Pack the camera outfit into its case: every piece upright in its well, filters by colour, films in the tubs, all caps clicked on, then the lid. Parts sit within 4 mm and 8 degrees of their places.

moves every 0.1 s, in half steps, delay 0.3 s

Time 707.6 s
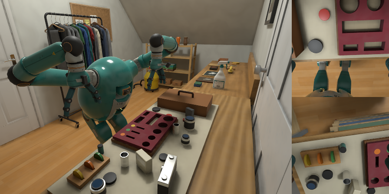C522 R435570400500600500558500582126t500425646i512574647m488574647e368541417 L515569470500600499443499418126t500575645i512426647m488426647e543524539

hold
R500494500 L500494500
R498482501e504498495 L498482501e502498496
R498466501499500498500e504488492 L498466501499500498500e501488494
R500452500e504474495 L498452501e498474497
R498444501e507464495 L498444501499500498500e493468497
R498446501497500500500e503458500 L500446500e490462500
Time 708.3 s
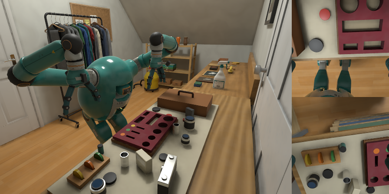C522 R434567401500600499558500582126t500425646i512574647m488574647e369541416 L514566471500600499443499418126t500575645i512426647m488426647e543524539

R498458501e496458505 L499456498e490462502
R498466501e495460503 L498464501e492468503
R500458500e495452506 L498458501499500498500e489462505
R500456500e492446510 L500458500e486458508
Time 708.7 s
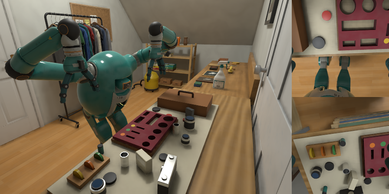C522 R434556401501600498558501582126t500425646i512574647m488574647e370533416 L514555471501600498443499418126t500575645i512426647m488426647e542517538

R498464501e492450510 L498464501e485462506
R498466501e492452510 L498468501e485466506
R500468500e491448511 L499468498e483468507
R500470500e490440517 L502470499e480468507
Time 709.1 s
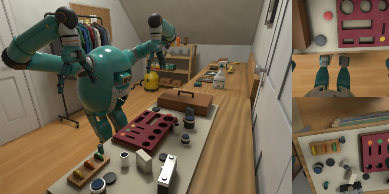C522 R434547401501600498558501582126t500425646i512574647m488574647e369523417 L514545471502600498443499418126t500575645i512426647m488426647e539508540

R503476498e491430521 L503478498501500502500e476472507
R503492498502502503500e493432522 L503496498502500503500e479486505
R505504497e499460513 L505508497502500503500e491502501
R502506496
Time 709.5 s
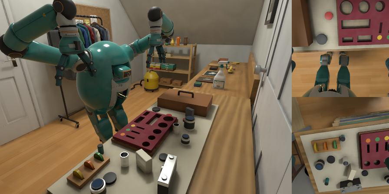C522 R434540401501600498557501582126t500425646i512574647m488574647e367511420 L514538471502600498443499418126t500575645i512426647m488426647e535501541

hold
hold
hold
L498498501 E500505
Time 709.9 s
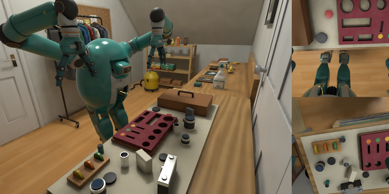C522 R435541400499600500558501581126t500425646i512574647m488574647e367501423 L515540470500600500443500418126t500575645i512426647m488426647e532500541

E500526
E500552
E501571
E501568
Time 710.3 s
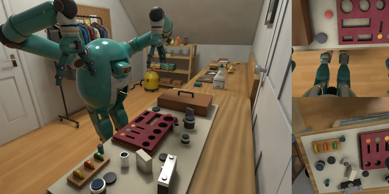C522 R434540400500600499558501581126t500425646i512574647m488574647e367502423 L515539471500600499443499418126t500575645i512426647m488426647e532500541

E500546
hold
hold
hold
